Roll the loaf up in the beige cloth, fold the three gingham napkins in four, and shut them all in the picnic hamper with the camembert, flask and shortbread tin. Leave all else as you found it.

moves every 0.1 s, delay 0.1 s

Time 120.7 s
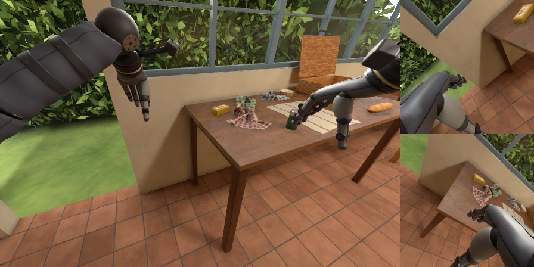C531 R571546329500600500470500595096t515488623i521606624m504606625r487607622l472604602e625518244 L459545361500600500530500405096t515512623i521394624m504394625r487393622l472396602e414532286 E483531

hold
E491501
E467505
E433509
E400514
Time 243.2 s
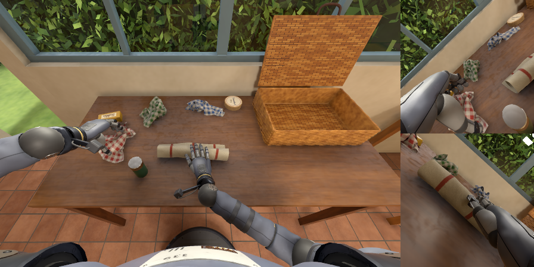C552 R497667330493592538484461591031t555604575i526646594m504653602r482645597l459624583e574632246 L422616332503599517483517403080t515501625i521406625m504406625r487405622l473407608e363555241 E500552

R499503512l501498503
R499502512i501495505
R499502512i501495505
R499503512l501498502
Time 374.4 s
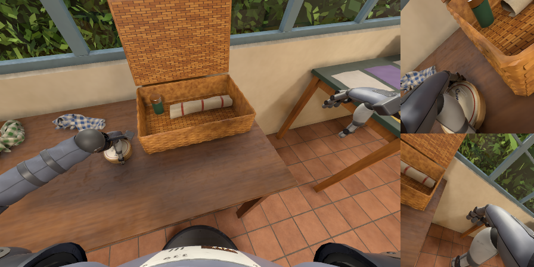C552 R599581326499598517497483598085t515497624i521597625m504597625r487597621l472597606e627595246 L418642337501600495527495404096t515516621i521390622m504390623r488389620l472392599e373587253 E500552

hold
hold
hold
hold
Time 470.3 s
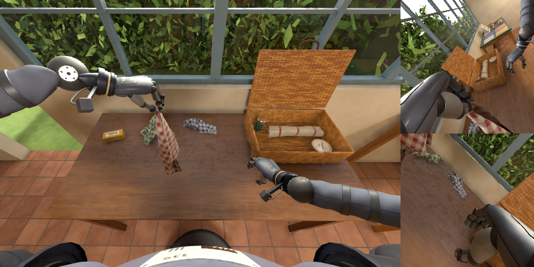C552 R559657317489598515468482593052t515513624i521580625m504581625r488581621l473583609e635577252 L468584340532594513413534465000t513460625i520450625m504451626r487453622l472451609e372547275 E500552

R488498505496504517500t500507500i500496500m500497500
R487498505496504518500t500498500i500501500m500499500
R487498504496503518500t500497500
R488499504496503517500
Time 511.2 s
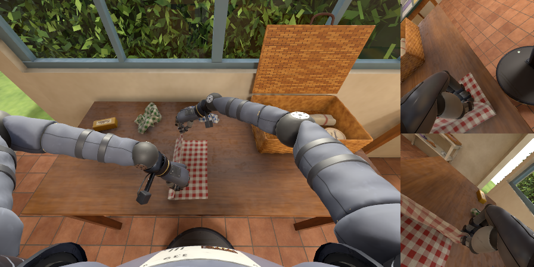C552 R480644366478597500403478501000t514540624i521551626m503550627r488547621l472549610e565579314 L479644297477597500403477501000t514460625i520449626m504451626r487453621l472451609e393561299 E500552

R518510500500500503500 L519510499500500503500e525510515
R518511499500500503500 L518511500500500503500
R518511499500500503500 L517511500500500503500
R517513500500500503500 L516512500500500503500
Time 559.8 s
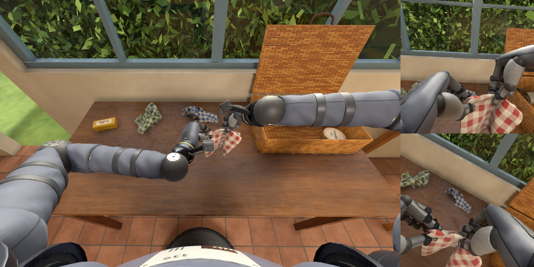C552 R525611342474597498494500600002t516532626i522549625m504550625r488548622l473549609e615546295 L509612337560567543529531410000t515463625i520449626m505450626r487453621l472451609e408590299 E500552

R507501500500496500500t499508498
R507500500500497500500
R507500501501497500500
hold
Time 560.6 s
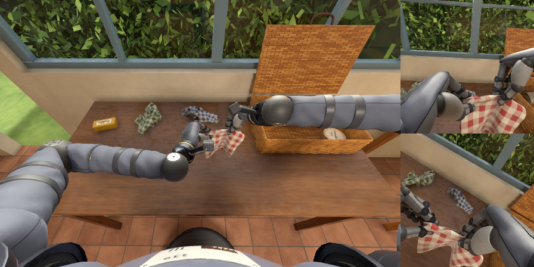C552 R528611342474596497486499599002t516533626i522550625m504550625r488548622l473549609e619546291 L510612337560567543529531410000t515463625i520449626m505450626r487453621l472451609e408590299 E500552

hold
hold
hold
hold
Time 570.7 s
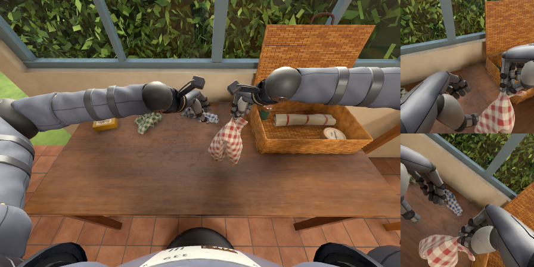C552 R533598348486599498487500599000t517538625i525548625m504547624r488548622l473549609e617536292 L507598348555583497493501400045t515483624i521423625m504423625r488423622l472421610e400560305 E500552

hold
L499499499
hold
L499499500
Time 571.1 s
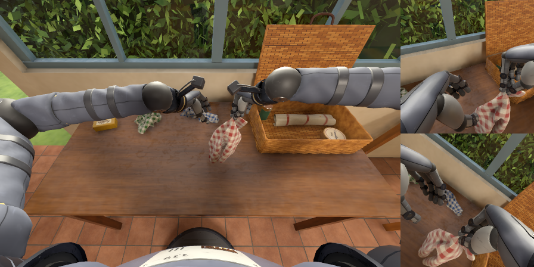C552 R533598348486599498487500599000t517538625i525548625m504547624r488548622l473549609e617536292 L507598347555583497493501400045t515483624i521423625m504423625r488422622l472421610e400560305 E500552

L499499500
hold
hold
hold
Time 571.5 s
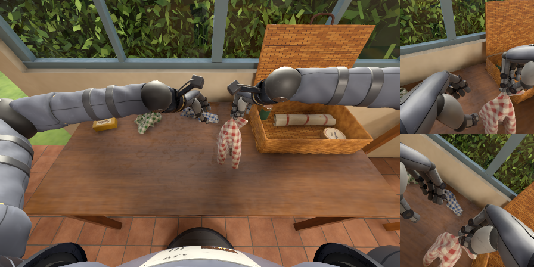C552 R533598348486599498487500599000t517538625i525548625m504547624r488548622l473549609e617536292 L507597348555583497493501400045t515483624i521424625m504423625r488422622l472421610e400560304 E500552

hold
hold
hold
R500499500 L498499500
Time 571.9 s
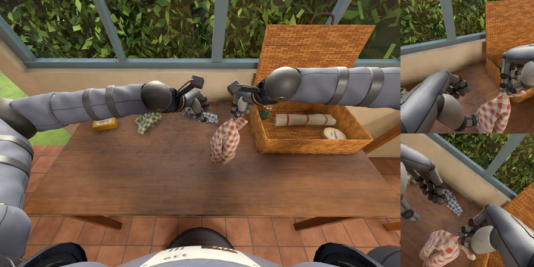C552 R533598348486599498487500599000t517538625i525548625m504547624r488548622l473549609e617536292 L507597348555583497493501400045t515483624i521424625m504423625r488422622l472421610e400560304 E500552

L494497499499500499500
R500497499 L487493497499500498500
R500496498 L480489495500500497500
R499495497 L475487493500501497500e475492481
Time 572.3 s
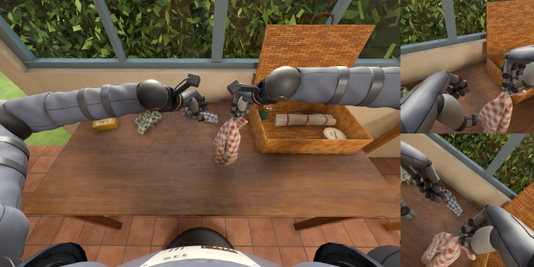C552 R533598347486599498487500599000t517538625i525548625m504547624r488548622l473549609e617536292 L504596347556582496493500400045t515483624i521424625m504423625r488422622l472421610e397560302 E500552

R500495497 L472486493500501496500e475491478
R500495497 L472485494500501496500e474491476
R501495497 L473486493500501496500
R501495497 L473489492499500496500
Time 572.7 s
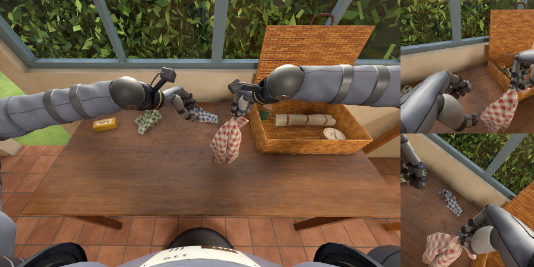C552 R533596346486599498487500599000t517538625i525548625m504547624r488548622l473549609e617536291 L493590344561579496492501400045t515483624i521424625m504423625r488422622l472421610e386557293 E500552

R500494498 L473493491499499495500
R498493497 L474500489500497493500
R496490495 L474507486500495491500
R493485493500500502500e498492499 L475509484500495491500
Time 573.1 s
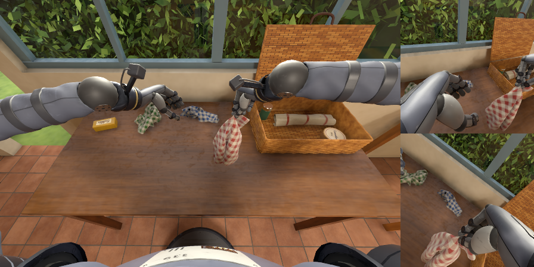C552 R533593345486599498487500599000t517538625i525548625m504547624r488548622l473549609e617534290 L482587341567574497494501400045t515483624i521424625m504423625r488422622l472421610e376556281 E500552

R489481492500500503500e498489499 L475510484501495491500
R488479491499500503500e496489500 L476510485501495491500
R488478491499500503500e496490500 L476510485500495490500
R487478492500499503500e496490500 L475510485500495490500
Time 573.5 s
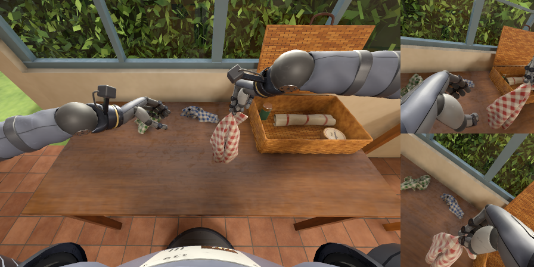C552 R529586342483598498487500599000t517538625i525548625m504547624r488548622l473549609e617531290 L471591334576564503502502400045t515483624i521424625m504423625r488422622l472421610e368559264 E500552

R487478492500499503500 L475511485500495491500
R487478491499500503500 L476511485500494491500
R488479491499500503500 L477510485500494491500
R490483493 L481508488500496493500
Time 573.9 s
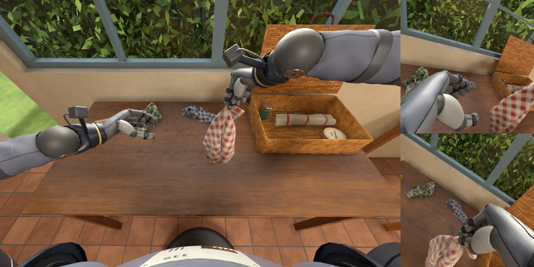C552 R523576338478598497486500599000t517538625i525547625m504547624r488548622l473549609e615526290 L461595328584553510511502401045t515483624i521424625m504423625r488422622l472421610e364556247 E500552

R493488495500500502500 L487506492500498495500
R495490497 L490504494501498496500
R496491498499500502500 L491505494500498496500
R496493498 L493503495
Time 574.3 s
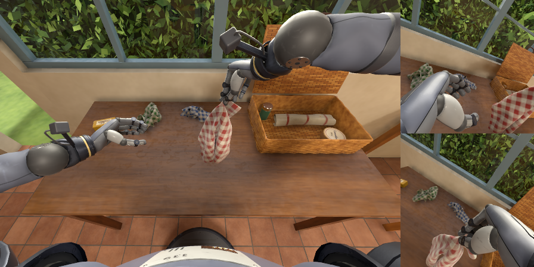C552 R519570336476597497486500599000t517538625i525547625m504547624r488548622l473549609e613524291 L455597324588545514516501401045t515483624i521424625m504423625r488422622l472421610e363553239 E500552

R497495498 L496502496500499498500
hold
hold
hold
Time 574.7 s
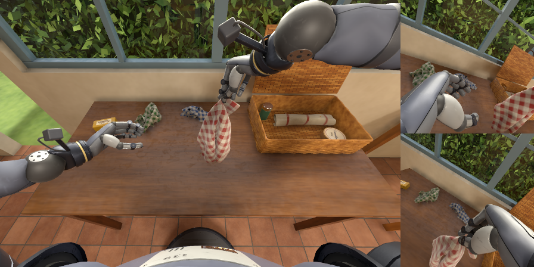C552 R518568335474597496486500599000t517538625i525547625m504547624r488548622l473549609e613523291 L453598322589543516517501401045t515483624i521424625m504423625r488422622l472421610e363552236 E500552

hold
hold
R500500499
hold
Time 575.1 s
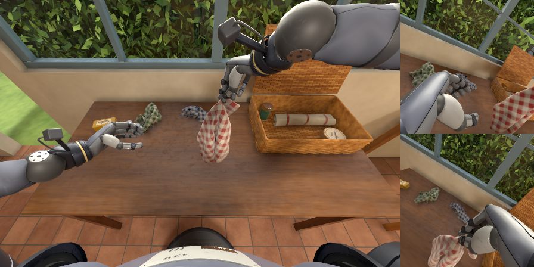C552 R518568335474597496486500599000t517538625i525547625m504547624r488548622l473549609e613523291 L453598322589543516517500401045t515483624i521424625m504423625r488422622l472421610e363552236 E500552

hold
hold
hold
hold
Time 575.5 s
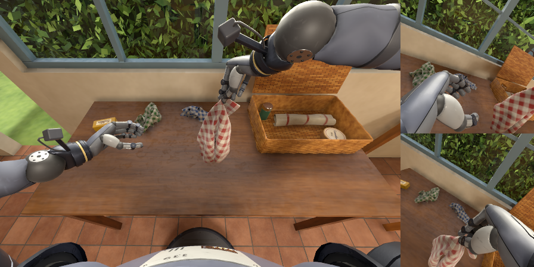C552 R518568335474597496486500599000t517538625i525547625m504547624r488548622l473549609e613523291 L453598322589543516517500401045t515483624i521424625m504423625r488422622l472421610e363552236 E500552

hold
hold
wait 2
R500498500 L500499500
R500493500e500490499 L500493500e500493500
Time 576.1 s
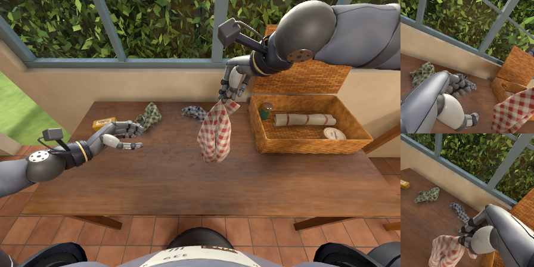C552 R518568335474597496486500599000t517538625i525547625m504547624r488548622l473549609e613523291 L453598322589543516517500401045t515483624i521424625m504423625r488422622l472421610e363552236 E500552

R500485500e500482499 L500485500e500484500
R500478499e500478500 L500478499e500479500
R500474499e500477500 L500474499e500477498
R500473500e500476499 L500472500e500475499
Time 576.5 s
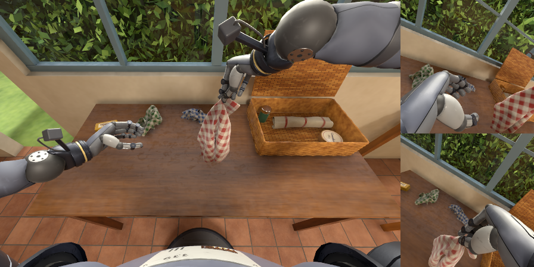C552 R518567335474597496486500599000t517538625i525547625m504547624r488548622l473549609e613523290 L452598322589543516517500401045t515483624i521424625m504423625r488422622l472421610e363554236 E500552

R500476500e500478499 L500476500e500477500
R500480500e500481500 L501480500e500481500
R500481500e500481500 L501481501e500482500
R500482500e500481500 L500482500e500481501
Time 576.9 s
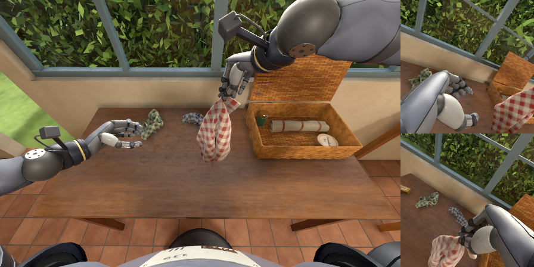C552 R518566335474597496486500599000t517538625i525547625m504547624r488548622l473549609e612521290 L452596322589543516517500401045t515483624i521424625m504423625r488422622l472421610e363552235 E500552

R500482500e500481500 L500482500e500481500
R500482500e500482500 L500481500e500481500
R500483500e501482500 L500482500e500482500
R500487500e501483501 L500488499e500484502
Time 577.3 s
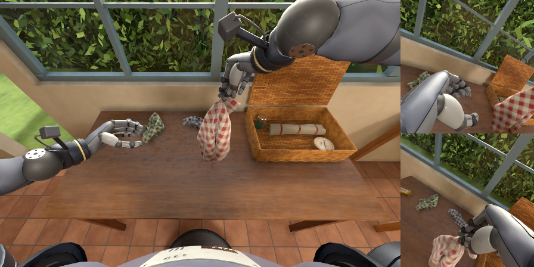C552 R518566335474597496486500599000t517538625i525547625m504547624r488548622l473549609e612522290 L452596322589543516517501401045t515483624i521424625m504423625r488422622l472421610e363552236 E500552

hold
hold
hold
hold
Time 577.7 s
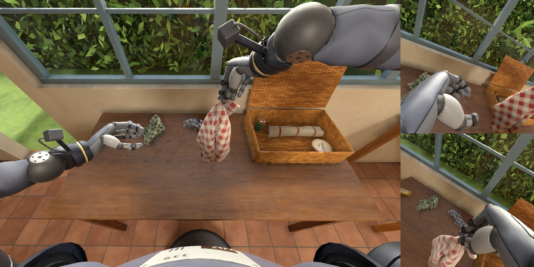C552 R518568335474597496486500599000t517538625i525547625m504547624r488548622l473549609e613522291 L453598322589543516517500401045t515483624i521424625m504423625r488422622l472421610e363552236 E500552

L500499500
hold
hold
hold
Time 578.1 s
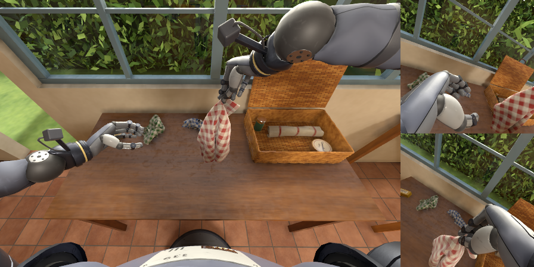C552 R518568335474597496486500599000t517538625i525547625m504547624r488548622l473549609e613522291 L453598322589543516517501401045t515483624i521424625m504423625r488422622l472421610e363552236 E500552

hold
hold
hold
hold
R499500501501498500500
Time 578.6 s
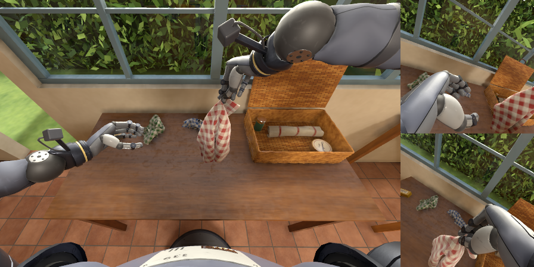C552 R518568335474597496486500599000t517538625i525547625m504547624r488548622l473549609e613522290 L453598322589543516517500401045t515483624i521424625m504423625r488422622l472421610e363552236 E500552

R498500503501494500500
R497499505500490500500
R496499507500488500500
R494499508500487500500
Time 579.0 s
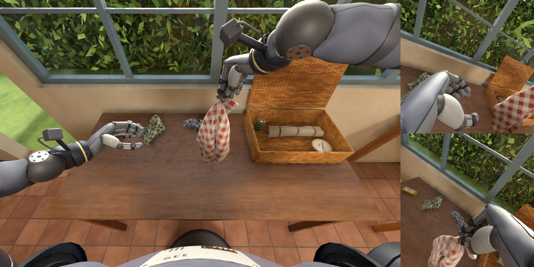C552 R517568337475597494476500597000t517538625i525547625m504547624r488548622l473549609e613523291 L453598322589543516517500401045t515483624i521424625m504423625r488422622l472421610e363552236 E500552

R494500507500487500500
R494500507500487500500
R494500507500487501500
R494500507500487501500
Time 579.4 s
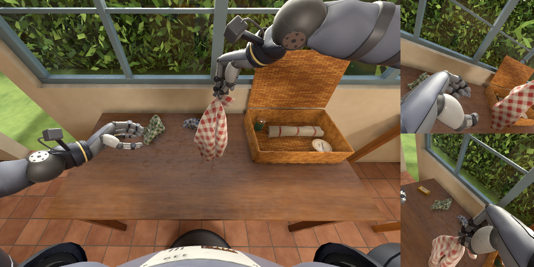C552 R514568340477597489457500590000t516538625i525547625m504547624r488548622l473549609e612526293 L453598322589543516517500401045t515483624i521424625m504423625r488422622l472421610e363552236 E500552

R495500507500487500500
R495499507500487500500e494503507
R494500507500487500500
R494500507500487500500
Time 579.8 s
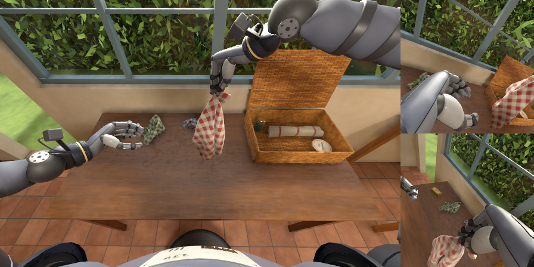C552 R512568342479597485440500580000t516538625i525547625m504547624r488548622l473549609e610529296 L452598322589543516517500401045t515483624i521424625m504423625r488422622l472421610e363553236 E500552

R494500506500487500500
R494499507501487500500
R495500507500487500500
R494500507500487500500
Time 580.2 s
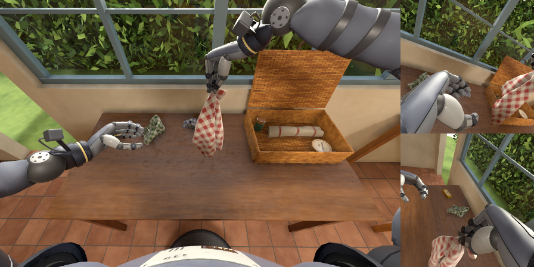C552 R509568345483597481426500567000t516538625i525547625m504547624r488548622l473549609e607532300 L453598322589543516517500401045t515483624i521424625m504423625r488422622l472421610e363552236 E500552

R494500506500487500500
R494499506500487500500
R494500507500487500500
R494500507500487500500
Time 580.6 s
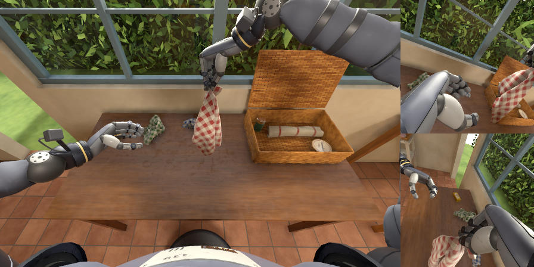C552 R507568348487597478414500551000t516538625i525547625m504547624r488548622l473549609e601536304 L453598322589543516517500401045t515483624i521424625m504423625r488422622l472421610e363552236 E500552

R494500507500487500500
R494500507500487500500e483501509
R494500506500487500500e482501509
R494499506500487500500
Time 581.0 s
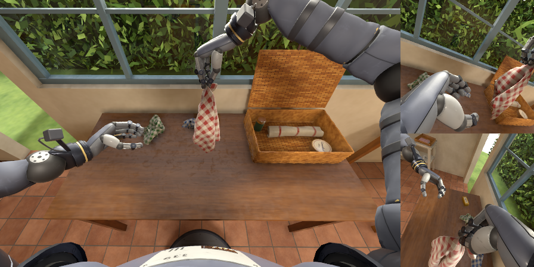C552 R504568351491597476406500533000t515538625i525547625m504548625r488548622l473549609e594538309 L452598322589543516517500401045t515483624i521424625m504423625r488422622l472421610e363552236 E500552

R494500506500487500500
R494499507500487500500
R494500506500488500500
R495500505500489500500
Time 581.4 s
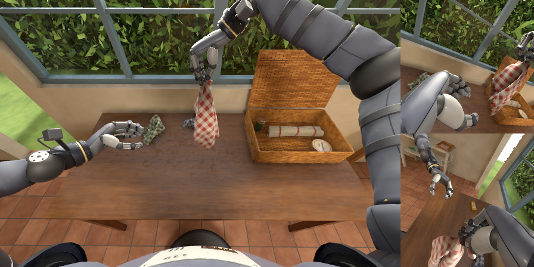C552 R502567354496597475401500514000t515538625i525547625m504548625r488548622l473549609e586539313 L452598322589543516517500401045t515483624i521424625m504423625r488422622l472421610e363552236 E500552

R497500503501492500500
R499500502
R500499501500499499500
hold
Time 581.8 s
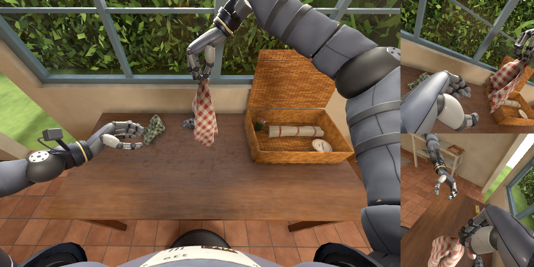C552 R501568355498597475400500505000t515538625i525547625m504548625r488548622l473549609e580540315 L453598322589543516517500401045t515483624i521424625m504423625r488422622l472421610e363552236 E500552

R500500499500500500500
hold
hold
hold
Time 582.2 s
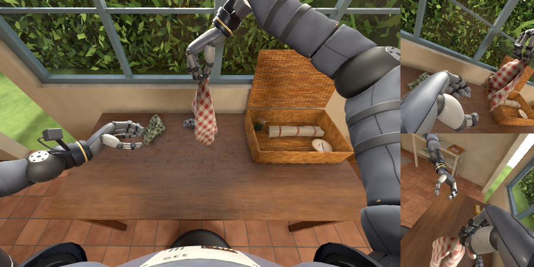C552 R501568355499597475400500504000t515538625i525547625m504548625r488548622l473549609e580540315 L453598322589543516517500401045t515483624i521424625m504423625r488422622l472421610e363552236 E500552

hold
hold
hold
hold
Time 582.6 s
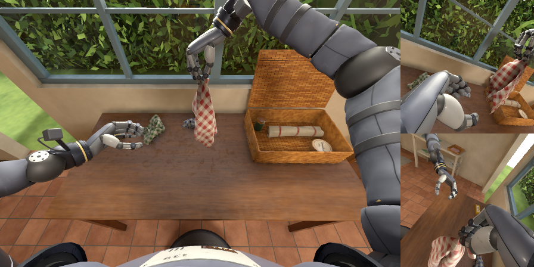C552 R501568355499597475400500504000t515538625i525547625m504548625r488548622l473549609e580540315 L453598322589543516517500401045t515483624i521424625m504423625r488422622l472421610e363552236 E500552

hold
hold
hold
hold
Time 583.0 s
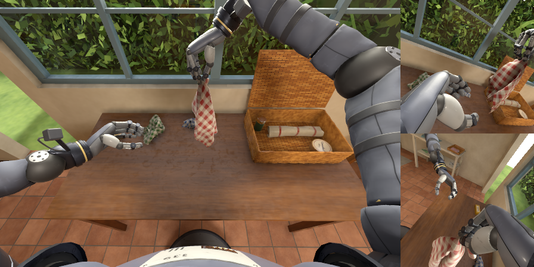C552 R501568355499597475400500504000t515538625i525547625m504548625r488548622l473549609e580540315 L453598322589543516517500401045t515483624i521424625m504423625r488422622l472421610e363552236 E500552

hold
hold
hold
hold
hold
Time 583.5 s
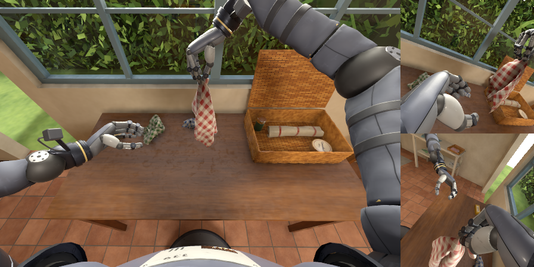C552 R501568355499597475400500504000t515538625i525547625m504548625r488548622l473549609e580540315 L453598322589543516517500401045t515483624i521424625m504423625r488422622l472421610e363552236 E500552

hold
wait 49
Re500500501 Le500504497
hold
hold
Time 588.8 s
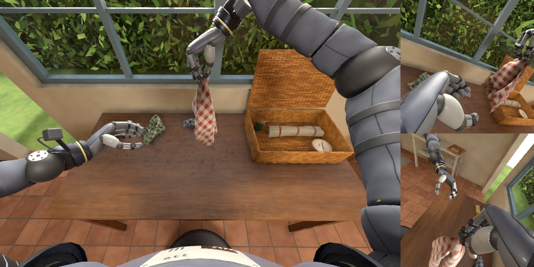C552 R501567355499597475400500504000t515538625i525547625m504548625r488548622l473549609e580540315 L452598322589543516517500401045t515483624i521424625m504423625r488422622l472421610e363553236 E500552

Re500500501 Le500504498
hold
hold
hold
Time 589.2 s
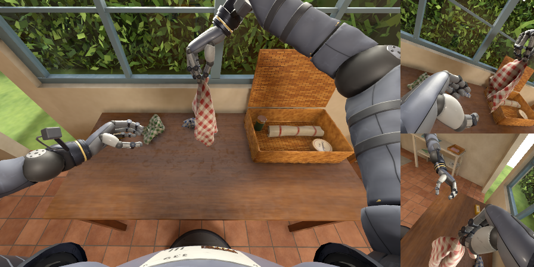C552 R501567355499597475400500504000t515538625i525547625m504548625r488548622l473549609e580539315 L452597323589543516517501401045t515483624i521424625m504423625r488422622l472421610e363554235 E500552

hold
hold
hold
hold
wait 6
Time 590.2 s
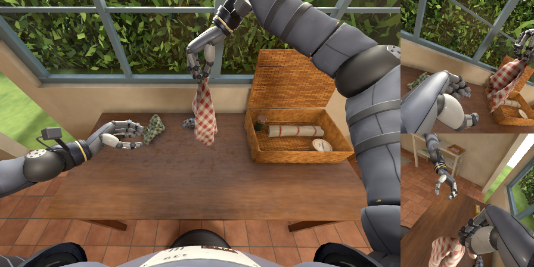C552 R501567355499597475400500504000t515538625i525547625m504548625r488548622l473549609e580539315 L453597322589543516517500401045t515483624i521424625m504423625r488422622l472421610e363554235 E500552

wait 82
Lt500499500r500501500l500499500
L501502500t500495500i500504500m500504500r500505500l500503500
L502505501500500501500
L504510503501500502500t500496500i500504500m500504500r500504500
L506514504501500503500t500497499i500501500m500500501l500503500
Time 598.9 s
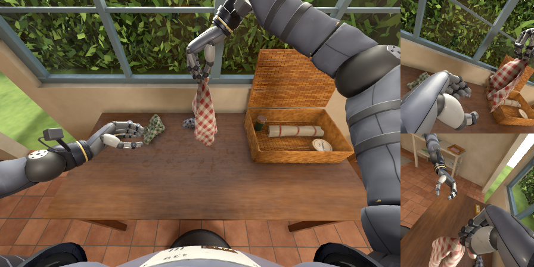C552 R501567355499597475400500504000t515538625i525547625m504548625r488548622l473549609e580539315 L453598322589543516517500401040t515481624i521426625m504425625r488425622l472422610e363554236 E500552

L507515504501500502500t501490498i500504500m500502500
L506514503501500502500t500498500i500501500m500501500
Re500500501 L505512503t500493499i500504499m500503499e501507510
Re500500501 L505510502501500501500t499505501i500499500m500501500e501510507
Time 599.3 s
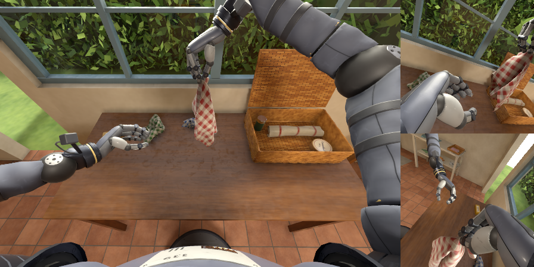C552 R501567355499597475400500504000t515538625i525547625m504548625r488548622l473549609e580539315 L455604324588545516517502401030t516473623i521430625m504428625r488428622l472426610e363555243 E500552

L504511501501499501500
R500499500 L504510502501499502500
L505511504501500502500
L508519505502500503500e504514514
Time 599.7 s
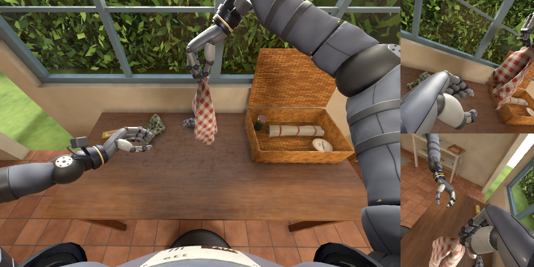C552 R501566355499597475400500504000t515538625i525547625m504548625r488548622l473549609e579539315 L457608325587547517517504402032t515476624i521429625m504429625r488428622l472426610e364558246 E500552

L511527507502500504500e505521517
L513530507502500504500e507526517
L513529508503500505500e509528516
L512530507502499505500e510530512
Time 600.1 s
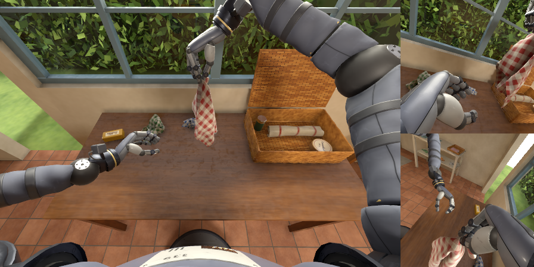C552 R501567355499597475400500504000t515538625i525547625m504548625r488548622l473549609e579539315 L461618328584550518517507402033t514477624i521429625m504429625r488428622l472426610e366566253 E500552

L512529507502499504500e511531509
L513526506502499502500e511530506
L513521505502500499500e512530501
L512514503502499494500e511531493
